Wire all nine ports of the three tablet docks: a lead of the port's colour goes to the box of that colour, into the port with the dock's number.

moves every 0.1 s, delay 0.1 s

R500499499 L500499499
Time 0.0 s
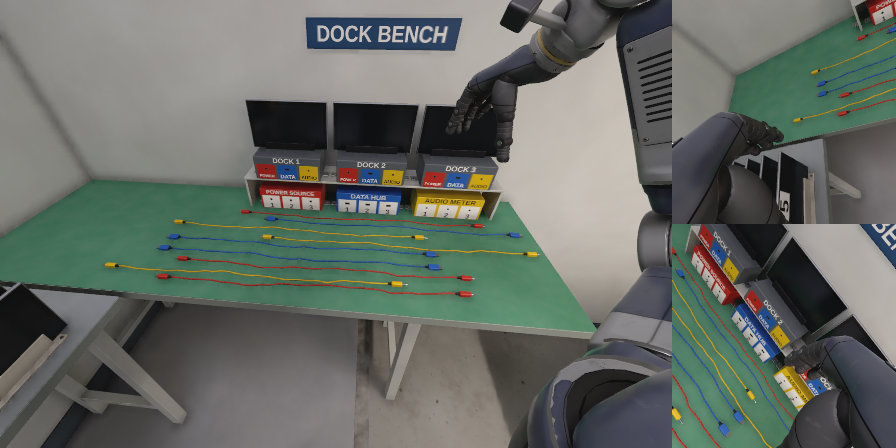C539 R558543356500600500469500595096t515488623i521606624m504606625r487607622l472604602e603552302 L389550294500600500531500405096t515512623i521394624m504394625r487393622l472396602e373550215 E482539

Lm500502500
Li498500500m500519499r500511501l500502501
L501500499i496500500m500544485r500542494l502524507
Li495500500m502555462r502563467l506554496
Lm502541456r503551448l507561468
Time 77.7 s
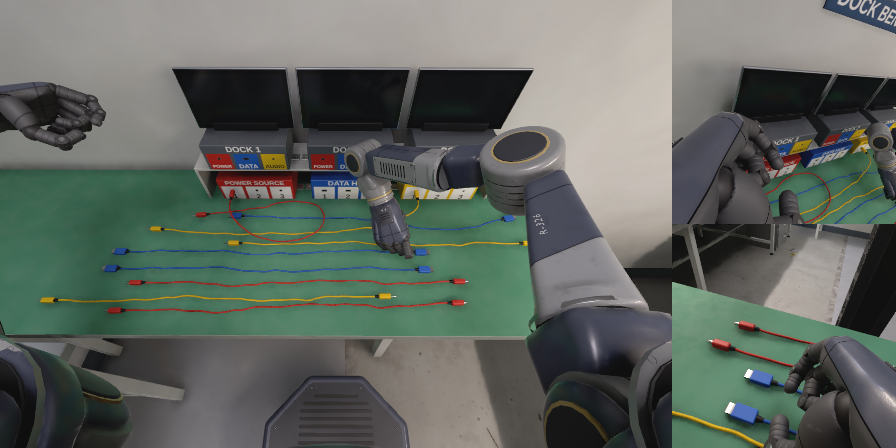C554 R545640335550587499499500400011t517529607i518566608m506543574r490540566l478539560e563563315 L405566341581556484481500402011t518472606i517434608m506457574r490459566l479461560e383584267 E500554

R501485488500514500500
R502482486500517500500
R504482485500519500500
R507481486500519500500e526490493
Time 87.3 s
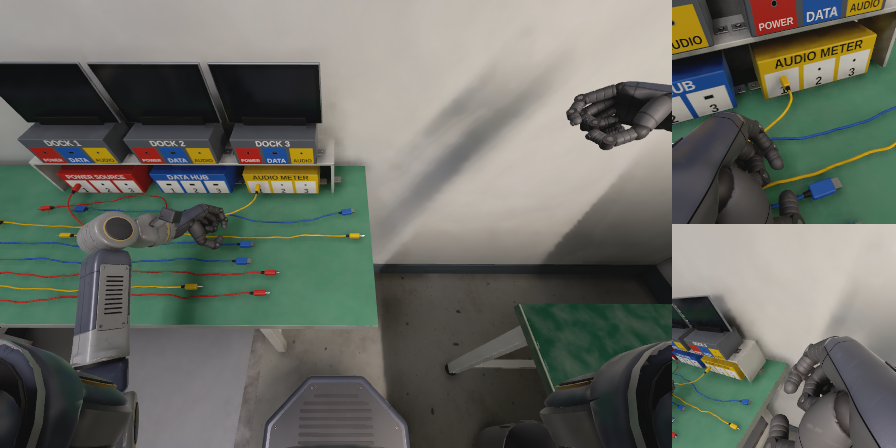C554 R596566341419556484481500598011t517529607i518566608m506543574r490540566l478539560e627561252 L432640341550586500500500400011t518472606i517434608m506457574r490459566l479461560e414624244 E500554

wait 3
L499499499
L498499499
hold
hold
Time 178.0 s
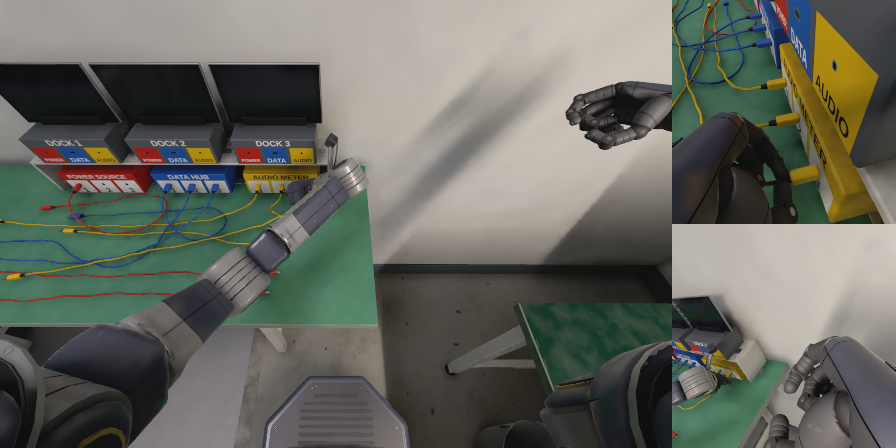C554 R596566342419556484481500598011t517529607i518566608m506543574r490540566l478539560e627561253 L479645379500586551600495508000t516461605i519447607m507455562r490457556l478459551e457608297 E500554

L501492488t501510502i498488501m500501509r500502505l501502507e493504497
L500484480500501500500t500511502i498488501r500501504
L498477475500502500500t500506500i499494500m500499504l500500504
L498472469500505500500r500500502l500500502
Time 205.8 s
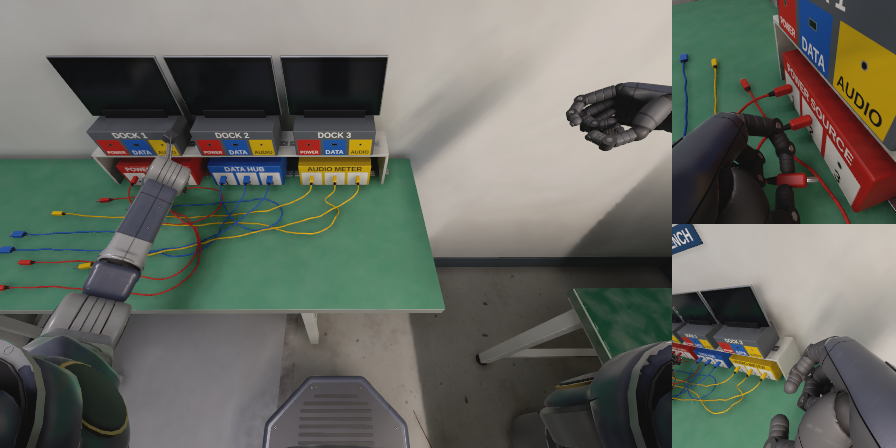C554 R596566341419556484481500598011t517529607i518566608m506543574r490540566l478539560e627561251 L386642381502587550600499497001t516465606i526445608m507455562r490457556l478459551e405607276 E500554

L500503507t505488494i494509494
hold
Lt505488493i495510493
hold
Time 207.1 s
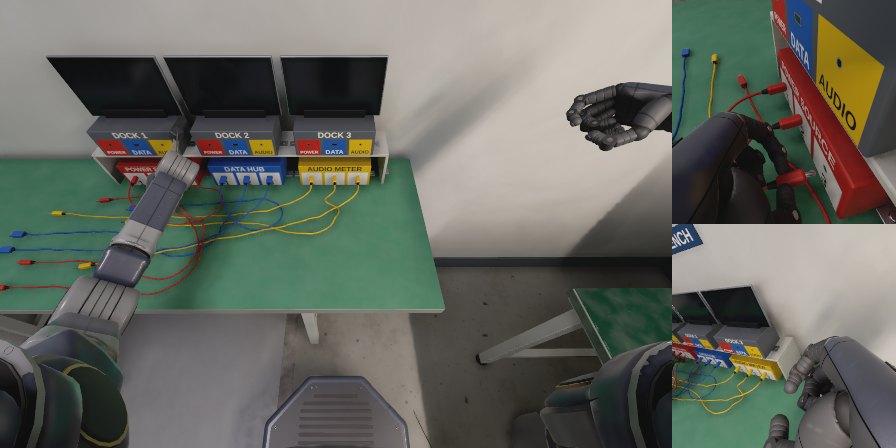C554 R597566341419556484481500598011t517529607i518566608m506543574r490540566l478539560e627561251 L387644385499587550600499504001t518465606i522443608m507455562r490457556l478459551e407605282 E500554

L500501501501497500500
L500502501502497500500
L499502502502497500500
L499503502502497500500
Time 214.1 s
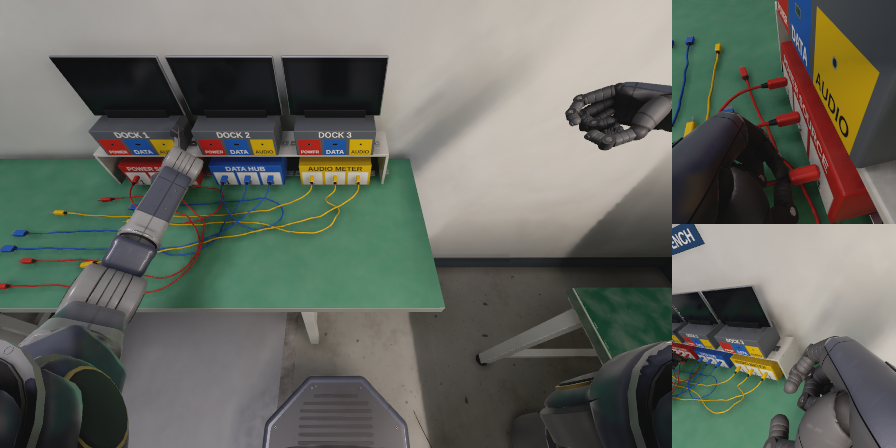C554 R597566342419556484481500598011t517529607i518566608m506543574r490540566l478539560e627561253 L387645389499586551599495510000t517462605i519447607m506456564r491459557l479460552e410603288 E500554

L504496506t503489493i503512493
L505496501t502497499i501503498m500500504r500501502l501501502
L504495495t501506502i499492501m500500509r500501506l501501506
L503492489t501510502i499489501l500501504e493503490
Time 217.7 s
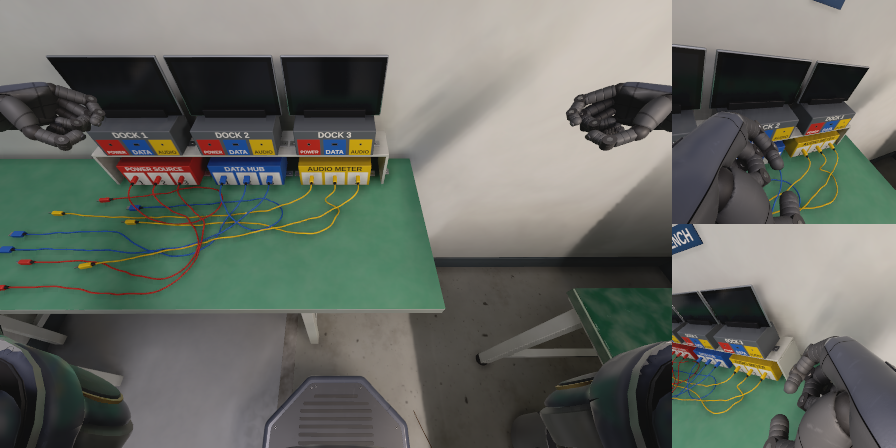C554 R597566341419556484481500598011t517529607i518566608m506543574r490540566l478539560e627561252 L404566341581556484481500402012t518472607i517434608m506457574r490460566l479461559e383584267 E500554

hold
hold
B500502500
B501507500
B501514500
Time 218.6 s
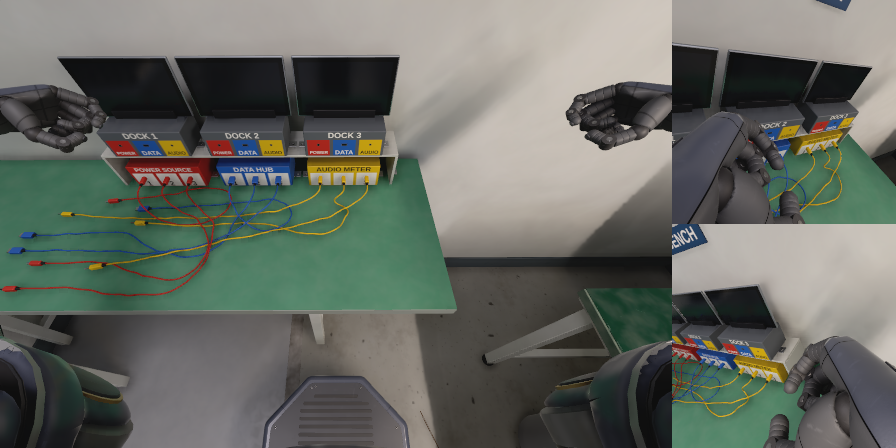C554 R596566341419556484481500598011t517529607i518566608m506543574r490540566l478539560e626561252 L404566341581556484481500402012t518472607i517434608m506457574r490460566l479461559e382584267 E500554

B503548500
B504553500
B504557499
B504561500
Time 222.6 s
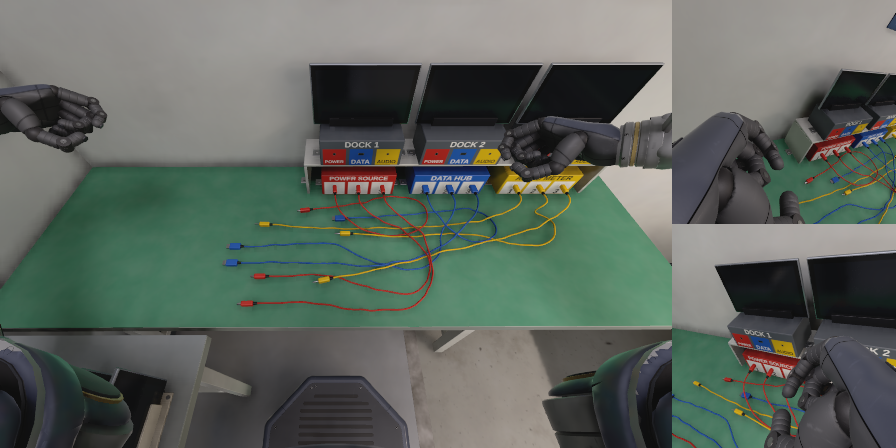C554 R568578333425565488484501599004t518533605i519561607m506543573r490540565l479539559e628565240 L405566341581556484481500402012t518472607i517434608m506457574r490460566l479461559e383584267 E500554

R452519484500501495500e501486503
R451519485500501495500e501479509 Le500500501
R451519485501502494500e501471516
R452518485501502494500e498458525
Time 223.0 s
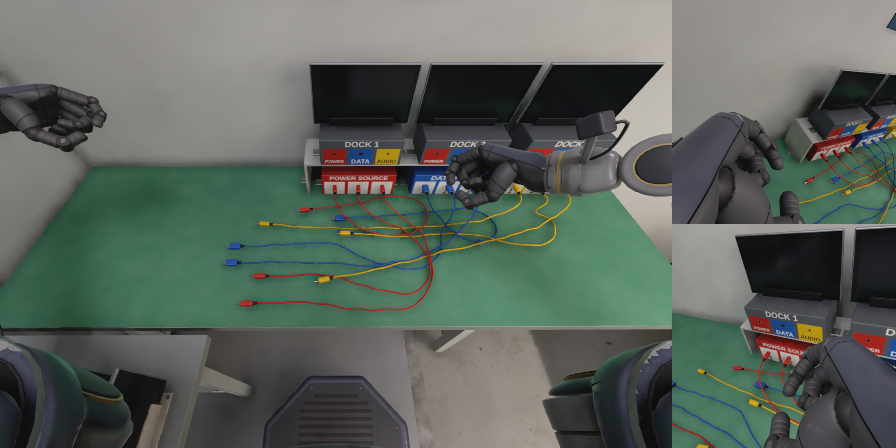C554 R546587327431571489486502599007t518531606i518562608m506543574r490540566l479539559e628558240 L405566341581556484481500402012t518472607i517434608m506457574r490460566l479461559e383584267 E500554

R453519485501502495500e492452537
R456517486501502495500e491470543
R460515486501501496500e490499546
R460516487500502496500
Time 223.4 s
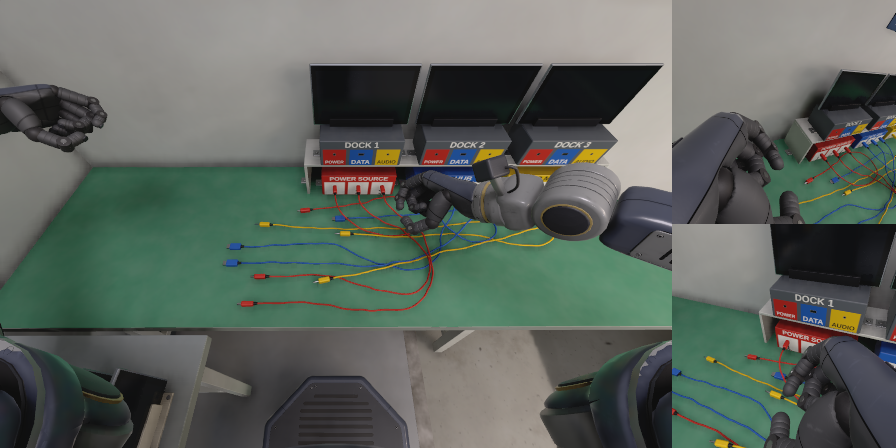C554 R526595320437577492489501599007t518531606i518562608m506543574r490540566l479539559e626542255 L405567341581556484481500402012t518472607i517434608m506457574r490460566l479461559e383584267 E500554

R456517487501503495500
R453517487502503495500
R452517487502503495500e454533571
R452520486501502495500e442524566
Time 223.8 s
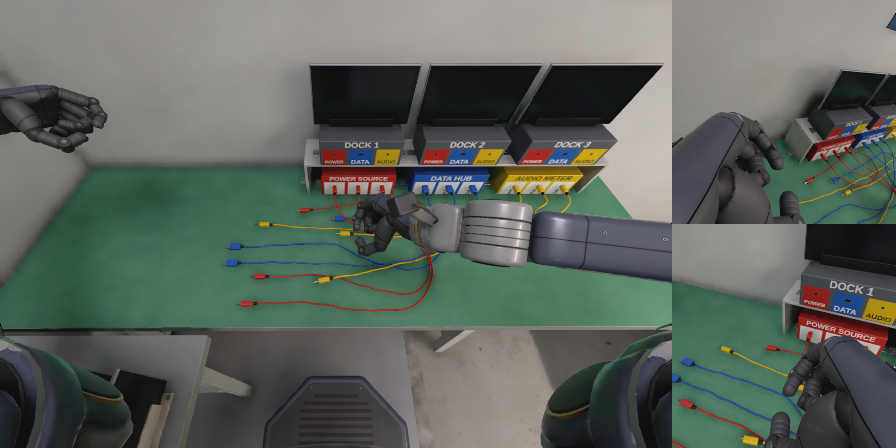C554 R507603315443582494491501600007t518531606i518563608m506543574r490540566l479539559e616557281 L405567341581556484481500402012t518472607i517434608m506457574r490460566l479461559e383584267 E500554

R453522486501502495500e435523557
R455526486501501495500e432525544
R458529487501501496500e436524531
R461533488500501497500e442526519
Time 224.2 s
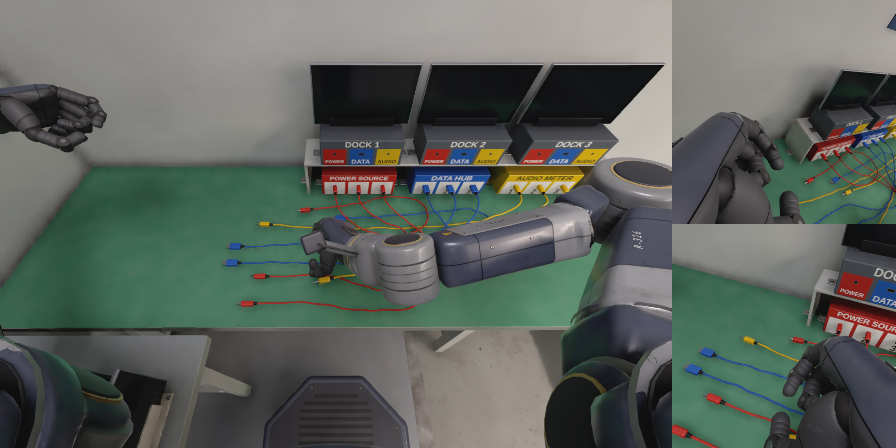C554 R489612310448585496494500600007t518531606i518563608m506543574r490540566l479539559e590567306 L405566341581556484481500402012t518472607i517434608m506457574r490460566l479461559e383584267 E500554

R464537488500501498500e449526511
R467538489e455525504
R469535491501500499500e461523500
R475529493e468519497
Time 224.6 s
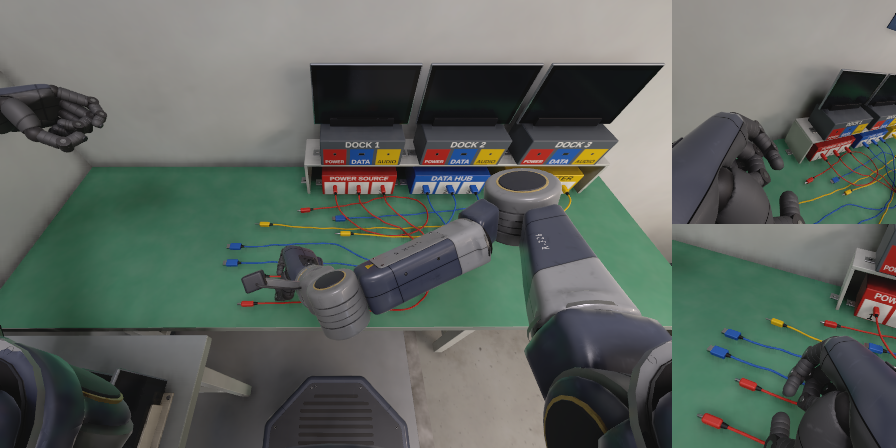C554 R470629305452588497495501600007t518531606i518563608m506543574r490540566l479539559e566578312 L405566341581556484481500402012t518472607i517434608m506457574r490460566l479461559e383584267 E500554

R482522494500500499500e477513497
R490513496
R497505498
R500500499
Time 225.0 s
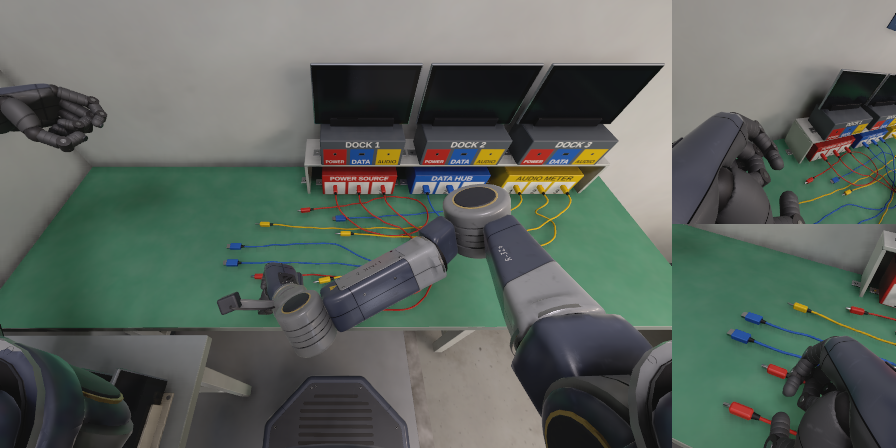C554 R461640302453588497495500600007t518531606i518563608m506543574r490540566l479539559e556585311 L405566341581556484481500402012t518472607i517434608m506457574r490460566l479461559e383584267 E500554

hold
hold
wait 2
R502499500
hold
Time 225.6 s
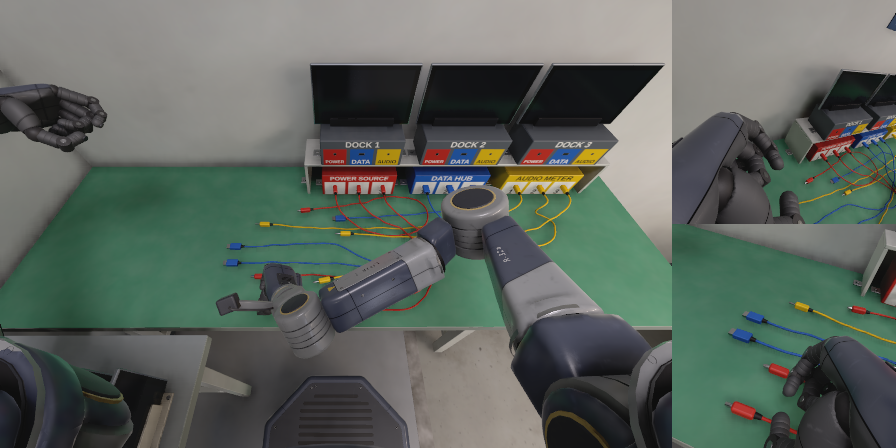C554 R461640302453588497495500600007t518531606i518563608m506543574r490540566l479539559e556585311 L405566341582556484481500402012t518472607i517434608m506457574r490460566l479461559e383584267 E500554

hold
hold
R494507498500501500500t500498500i499502500
R487515498
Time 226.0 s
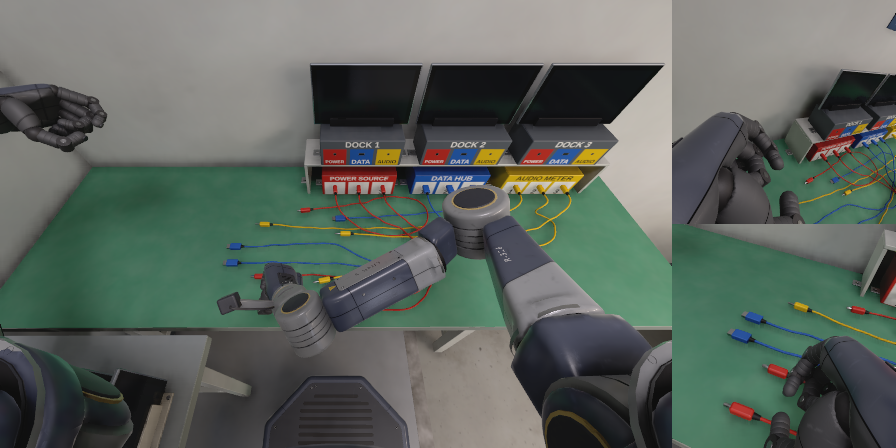C554 R461640303453588497495500600007t518531606i518563608m506543574r490540566l479539559e556585311 L405566341582556484481500402012t518472607i517434608m506457574r490460566l479461559e383584267 E500554

R483521498e480510495
R482522498i500501500e480509495
R487518498e485509494
R494513499e492506496
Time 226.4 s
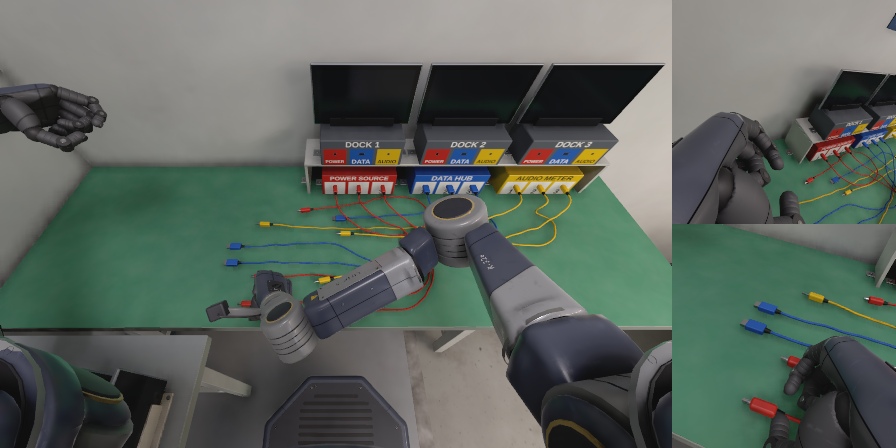C554 R454648302453588498496501600010t518529606i518565608m506543574r490540566l479539559e549589309 L405566341582556484481500402012t518472607i517434608m506457574r490460566l479461559e383584267 E500554

R499507499
hold
hold
hold
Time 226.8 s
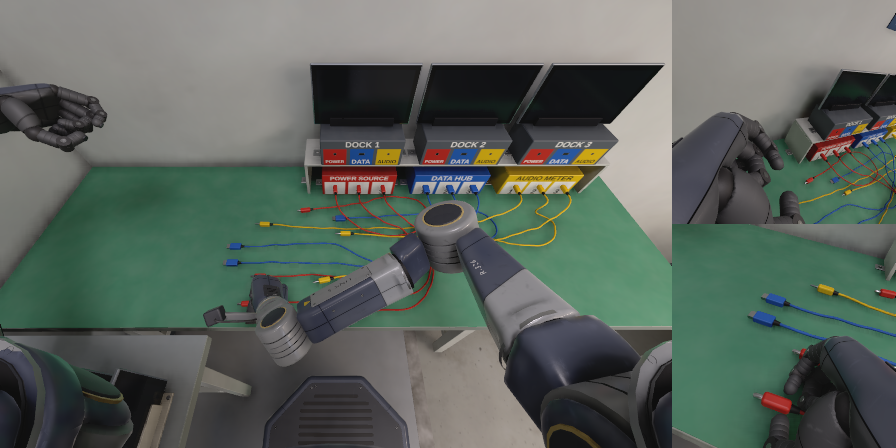C554 R452652302453588498496501600010t518529606i518565608m506543574r490540566l479539559e547591308 L405566341582556484481500402012t518472607i517434608m506457574r490460566l479461559e383584267 E500554

R501498499t500505500i501495500
hold
Ri500495500
Rt500502500i500495500
Ri500495500
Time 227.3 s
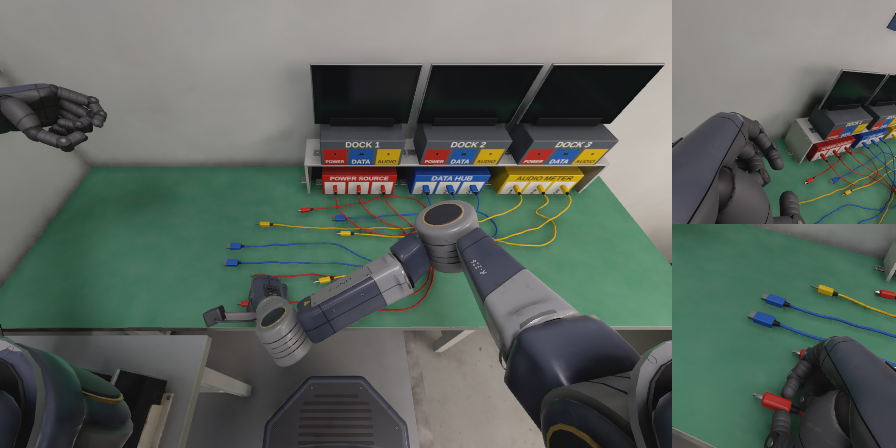C554 R452652302453588498496500600003t518533606i518560608m506543574r490540566l479539559e547591308 L405566341582556484481500402012t518472607i517434608m506457574r490460566l479461559e383584267 E500554

Rt500502500i500499500
R500499499t500502498i501497497m500500499r500500499
Rt501507496i502492495m500500497r500500497l500500498
R501498500t501510494i502488493
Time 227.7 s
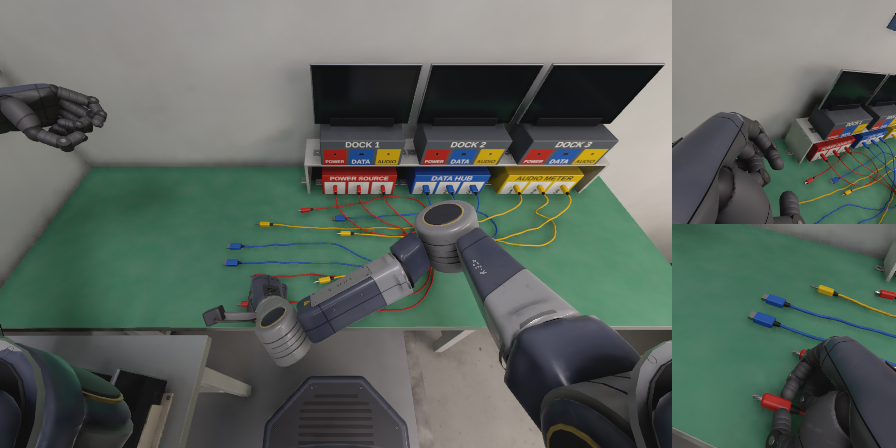C554 R452651302453588498496500600001t518534606i519558608m506543574r490540566l479539559e547591308 L405566341582556484481500402012t518472607i517434608m506457574r490460566l479461559e383584267 E500554

R501489500501501500500i502489494m500500497r500500497l501500497
R502478503t501512495i502488494m500500497r500500497
R507473514500503500500t501512494m500500497r500500497l501501498e508486507
R512473527500506500500m500500497r500500497l500500498e514484508
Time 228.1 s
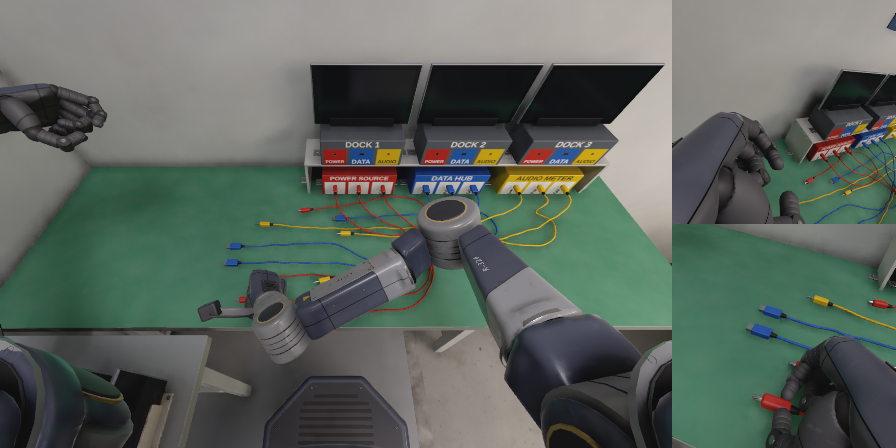C554 R453645303453588499497500600001t518534606i518557608m506543570r490540562l479539556e547589309 L405566341582556484481500402012t518472607i517434608m506457574r490460566l479461559e383584267 E500554

R515475538500508500500m500500497r500500497l500500498e517484507
R517479544500510500500e519486506
R519481545500510500500m500500497r500501497l500501498e518486505
R520482545500510500500e518487504
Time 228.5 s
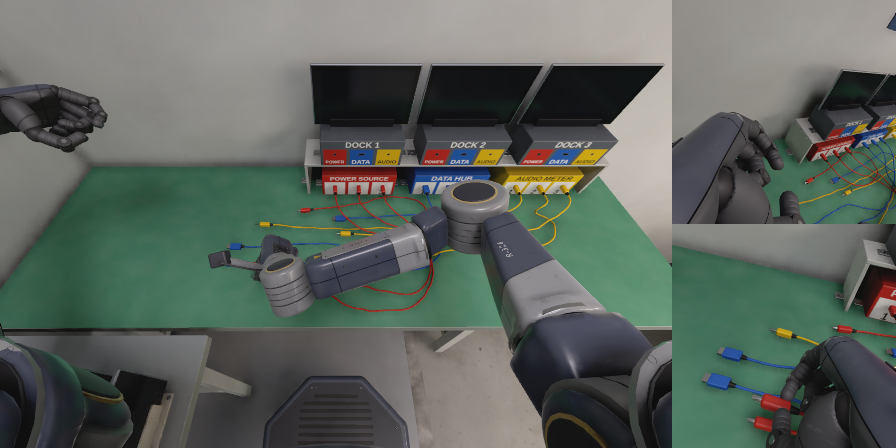C554 R458636318453588504509500600001t518534606i518557608m506543567r491540559l479539554e554582312 L405567341582556484481500402012t518472607i517434608m506457574r490460566l479461559e383584267 E500554

R523481543500511500500e518489502
R527482541501511500500m500501498r499501499l500501499e520490501
R534484536501512500500e523491500
R540486531500512500500e527492498
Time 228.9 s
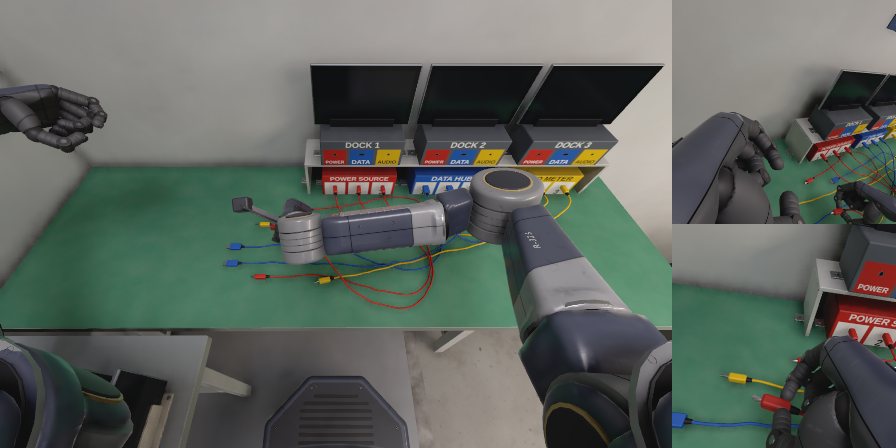C554 R470628340455588512526500596001t518534606i518557608m506544564r490541557l479541552e563577313 L405567341582556484481500402012t518472607i517434608m506457574r490460566l479461559e383584266 E500554

R544488524500512500500i502488493m500501499r500501499l500501499e531494495
R548490518500511500500e533495492
R551492511500511500500e536497489
R553494507501510500500e537497486
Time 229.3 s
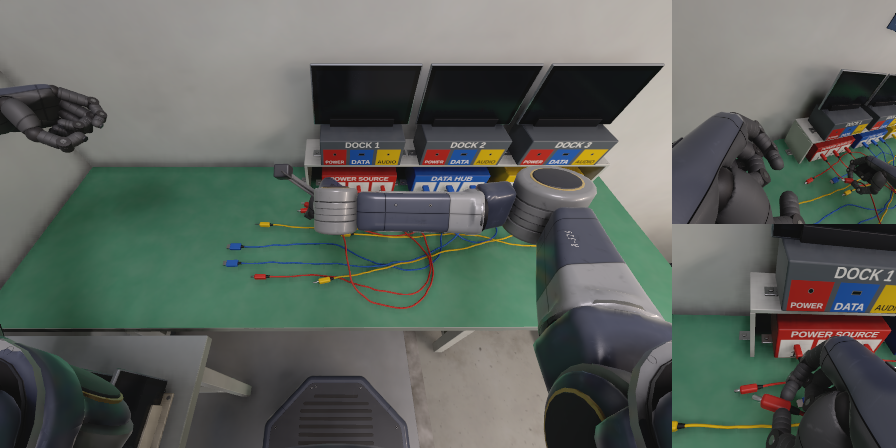C554 R487624350457588519541500591002t518534606i518557608m506545562r490542556l478542551e576574310 L405567341582556484481500402012t518472607i517434608m506457574r490460566l479461559e383584266 E500554

R553496504501510500500e538498483
R553496502500510500500e536497481
R553496502500510500500e535495479
R553496502500510500500e535496476
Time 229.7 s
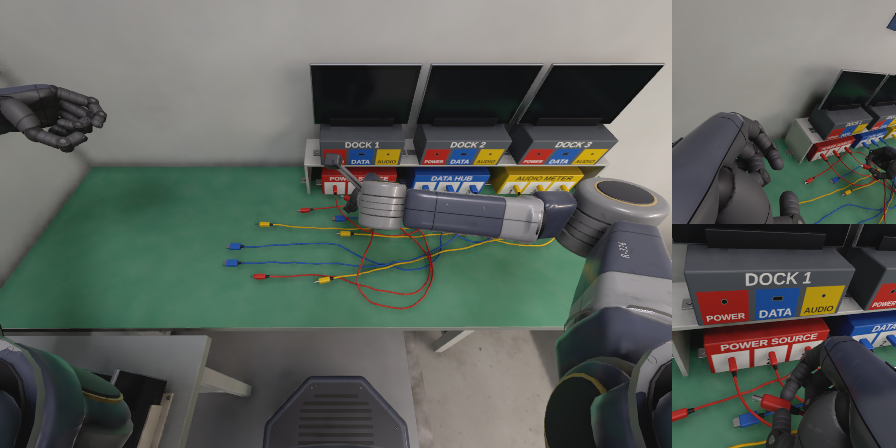C554 R510621353460588526555500584002t518534606i519557608m506545562r490542556l478542551e592573303 L405566341582556484481500402012t518472607i517434608m506457574r490460566l479461559e383584266 E500554

R553497502500510500500e532497474
R554497502500510500500e530497472
R554496502500510500500e528495471
R553496502499509499500e526494471
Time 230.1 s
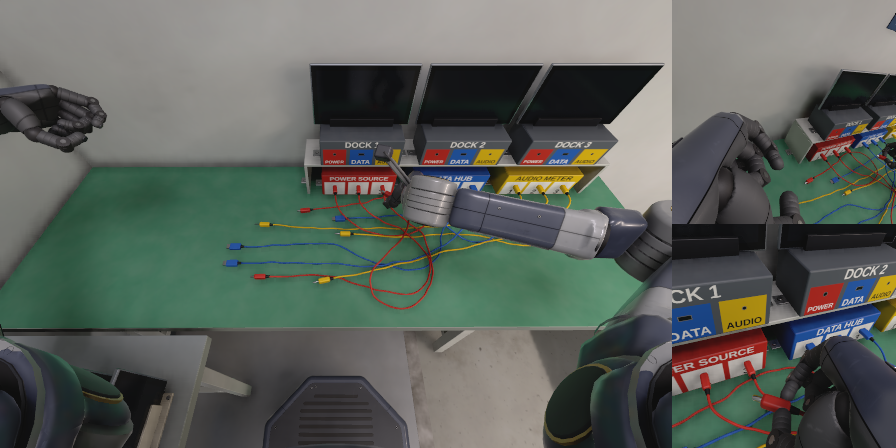C554 R534620354465588532567500574002t518534606i519557608m506545562r490542556l478542551e607572291 L405567341582556484481500402012t518472607i517434608m506457574r490460566l479461559e383584266 E500554

R553496502499509499500e522495471
R553497502500510500500e521493470
R553497502500510500500e518493471
R554496503500510500500e515495472
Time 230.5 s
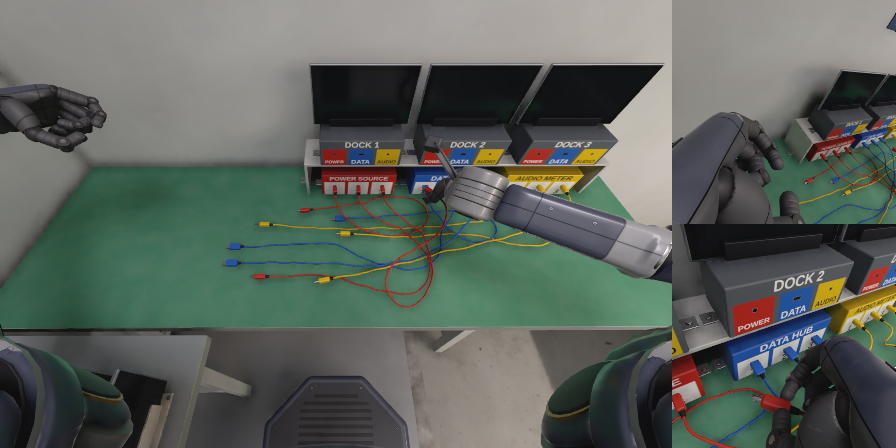C554 R557619356470588536577500564002t518534606i519557608m506545562r490542556l478542551e618569278 L405566341582556484481500402012t518472607i517434608m506457574r490460566l479461559e383584267 E500554

R553496503500510500500e513496473
R553496502500510500500e510495476
R553496502501510499500e509496477
R553496502501510499500e507495480
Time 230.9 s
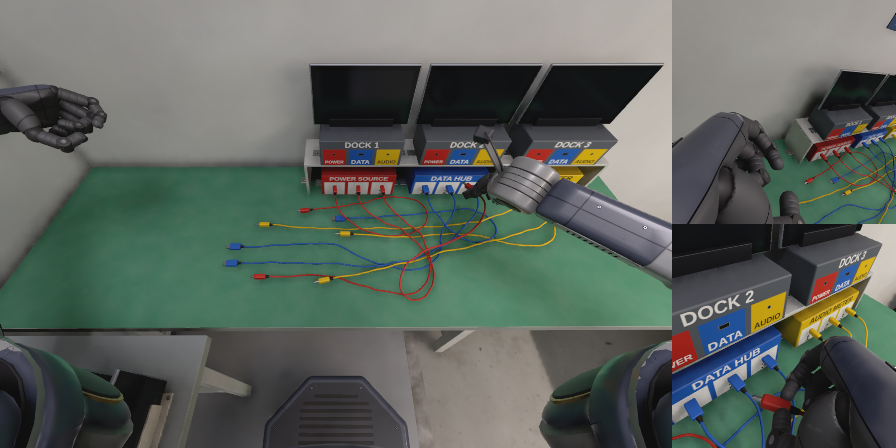C554 R584617358476588540587500550002t518534606i519557608m506545562r490542556l478542551e623567265 L405567341581556484481500402012t518472607i517434608m506457574r490460566l479461559e383584267 E500554

R553496503500510500500e505495484
R553496503500510500500e504497486
R552496502500510500500e503496489
R552496502500510500500e502497492
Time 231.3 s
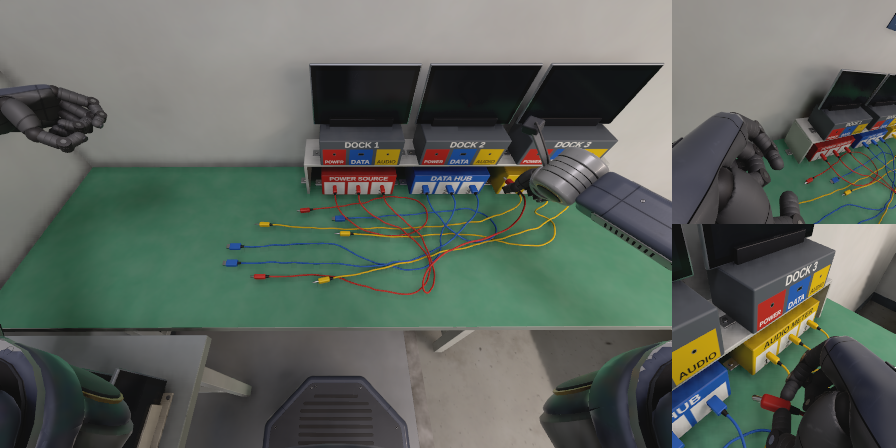C554 R607616359483588543593500537002t518534606i519557608m506545562r490542556l478542551e626565257 L405567341581556484481500402012t518472607i517434608m506457574r490460566l479461559e383584267 E500554

R550496506500511500500e501497498
R545497509500512500500e499497507
R530498515500512499500
R516500520500513499500
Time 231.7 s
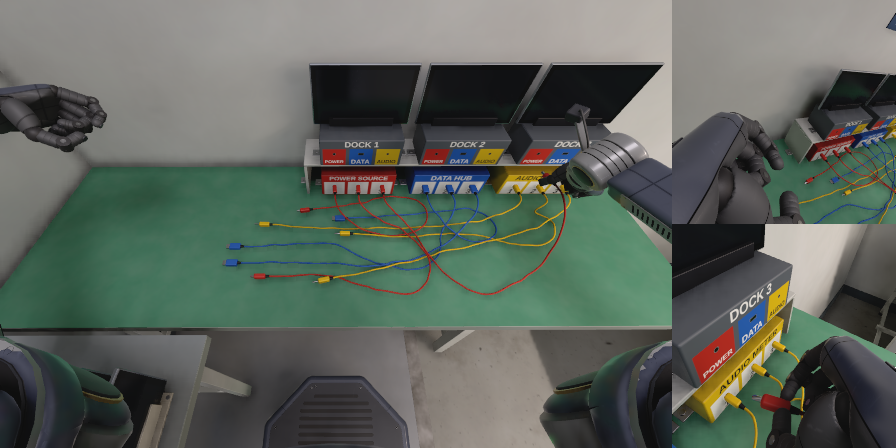C554 R628614363490588546598501520002t518534606i519557608m506545562r490542556l478542551e626563257 L405566341581556484481500402012t518472607i517434608m506457574r490460566l479461559e383584267 E500554

R506501522500512500500
R500501521500511500500
R498500518500509499500
R499499515501507499500e489498525
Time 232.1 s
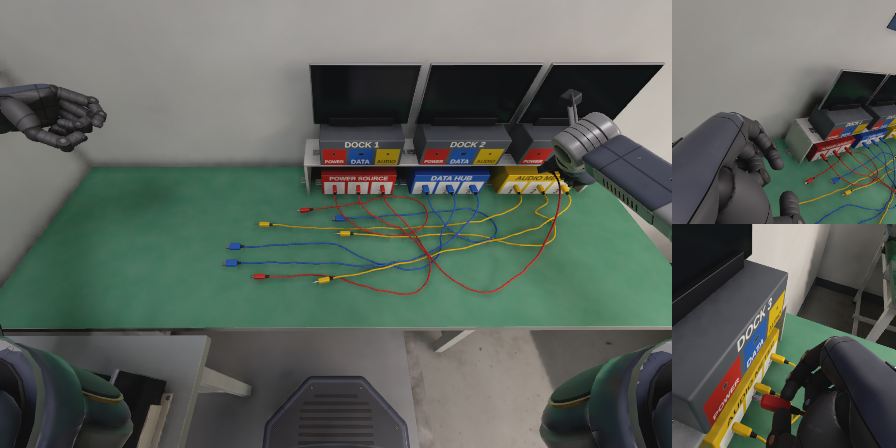C554 R631615372498589546600501503002t518534606i519557608m506545562r490542556l478542551e622564269 L405566341581556484481500402012t518472607i517434608m506457574r490460566l479461559e383584267 E500554

R500499508501505500500
hold
hold
hold
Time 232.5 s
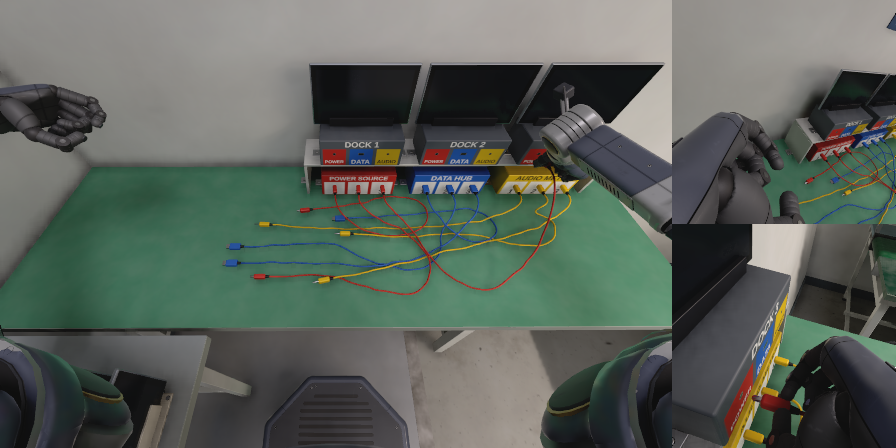C554 R631615376501588547600500498002t518534606i519557608m506545562r490542556l478542551e620564275 L405566341581556484481500402012t518472607i517434608m506457574r490460566l479461559e383584266 E500554

hold
R500500499
R499500499
hold
R500500499
hold
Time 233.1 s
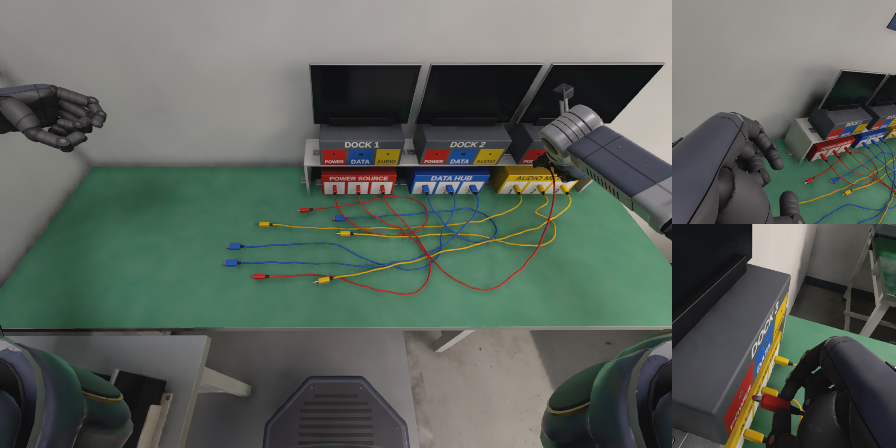C554 R630615376501588547600500498002t518534606i519557608m506545562r490542556l478542551e619564275 L405566341581556484481500402012t518472607i517434608m506457574r490460566l479461559e383584266 E500554

Rt502511494i502488492r500501500
hold
R499498501499501500500
R498498503499502500500
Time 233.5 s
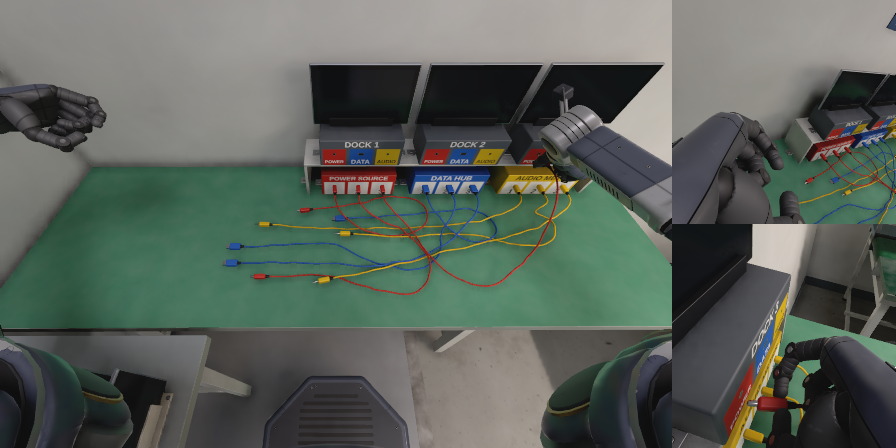C554 R630615376501588547600500498001t517534606i527555608m506545562r490543556l478542551e619564275 L405566341581556484481500402012t518472607i517434608m506457574r490460566l479461559e383584267 E500554

R498498505499503500500t504512494i494489492
R498498506
R499498505
R500499504
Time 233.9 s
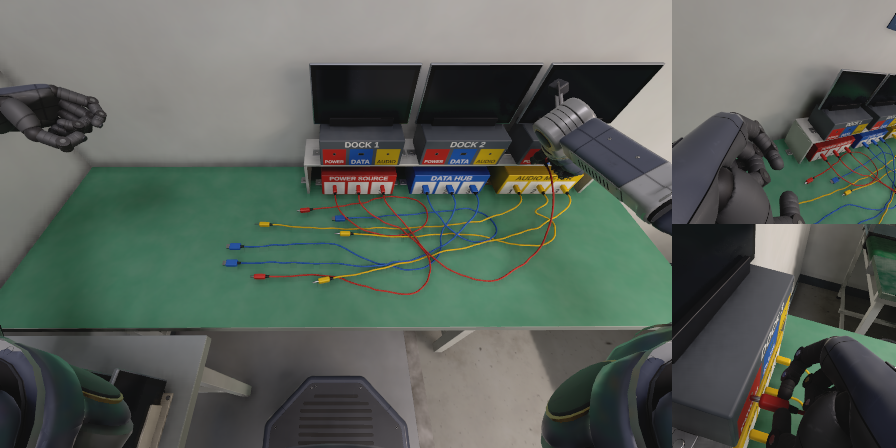C554 R630615378502589545600500494001t518534606i521557608m506545562r490543556l478542551e617564279 L405566341581556484481500402012t518472607i517434608m506457574r490460566l479461559e383584266 E500554

hold
R500500503
hold
Rt504512494i501488492
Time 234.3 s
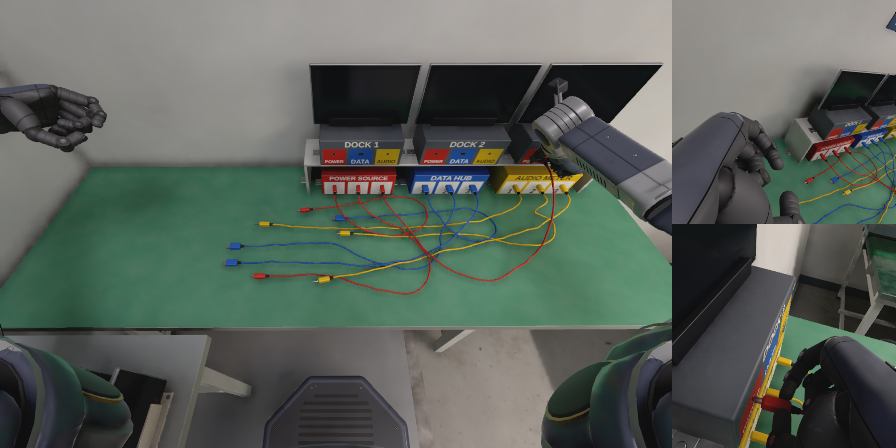C554 R630615379502589545600500494002t517534606i520557608m506545562r490543556l478542551e617564281 L405566341581556484481500402012t518472607i517434608m506457574r490460566l479461559e383584267 E500554

hold
hold
hold
hold
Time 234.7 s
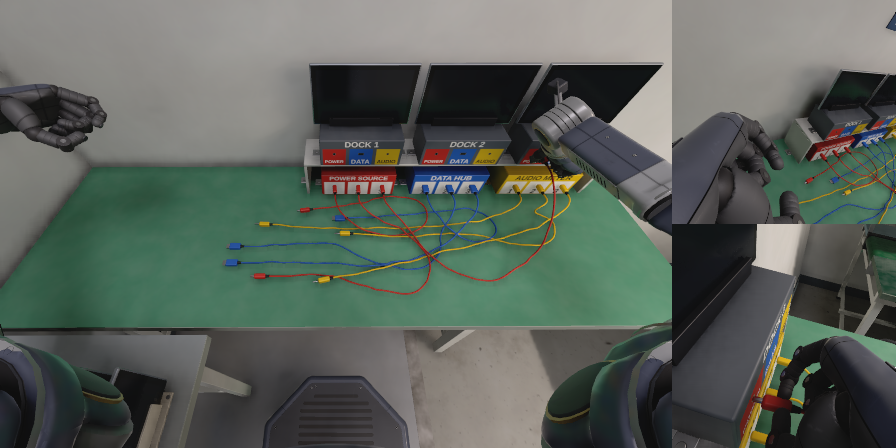C554 R630615379502589545600500494001t518534606i522556608m506545562r490543556l478542551e617564281 L405566341581556484481500402012t518472607i517434608m506457574r490460566l479461559e383584267 E500554

hold
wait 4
R499499497500501501500t505512494i499488492
R499499492
R499500491500502500500
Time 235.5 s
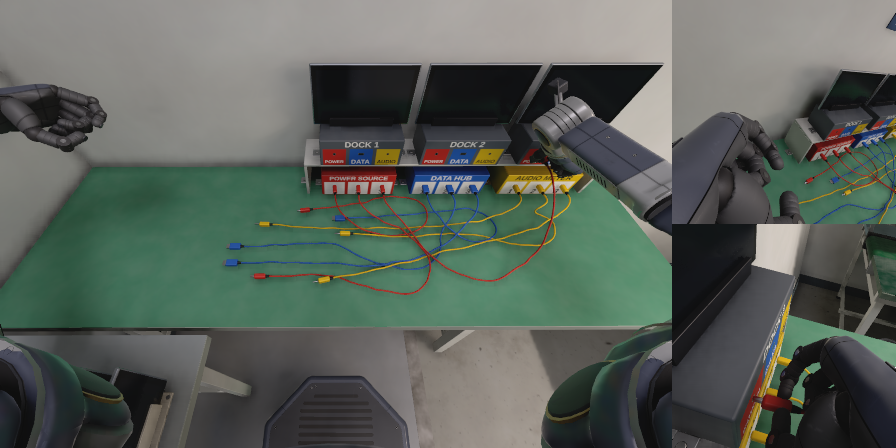C554 R630615379502589545600500494001t518534606i522556608m506545562r490543556l478542551e617564280 L405566341581556484481500402012t518472607i517434608m506457574r490460566l479461559e383584267 E500554

R500499493500503500500i501489493
R500499496500502500500
R500499498
Ri502490494
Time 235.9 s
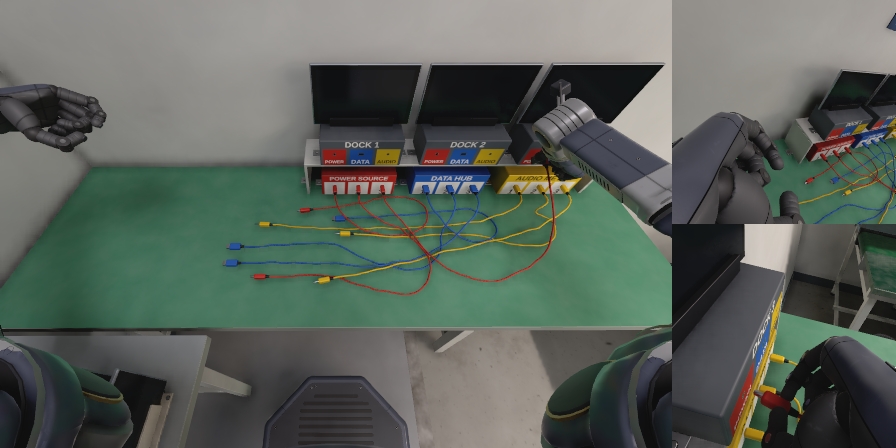C554 R630615376503589545600501491002t521534606i519556607m506545562r490543556l478542551e618564279 L405566341581556484481500402012t518472607i517434608m506457574r490460566l479461559e383584267 E500554

hold
hold
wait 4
Rt500513493
hold
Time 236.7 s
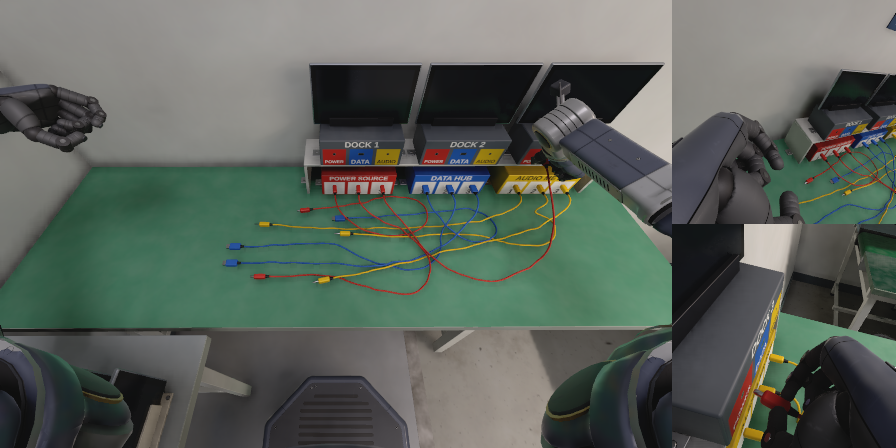C554 R630615376503589545600501491002t522534606i519556607m506545562r490543556l478542551e618564278 L405566341581556484481500402012t518472607i517434608m506457574r490460566l479461559e383584266 E500554

R500500499500499500500
R501500500500497500500
R501500500500496500500
R501500499500497500500
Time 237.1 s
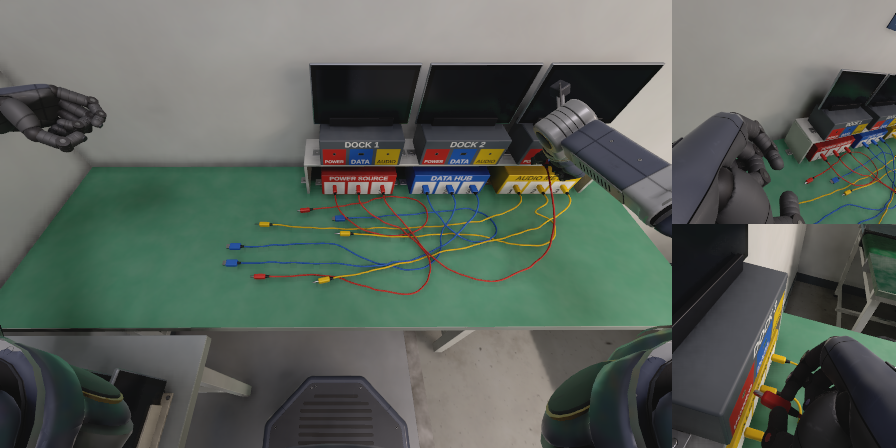C554 R630615376502589545600501494002t521534606i519556608m506545562r490543556l478542551e618564278 L405566341581556484481500402012t518472607i517434608m506457574r490460566l479461559e383584266 E500554

R501500499500497500500
R501500500500496500500e501497499
R501500500500496500500
R500499500500497500500
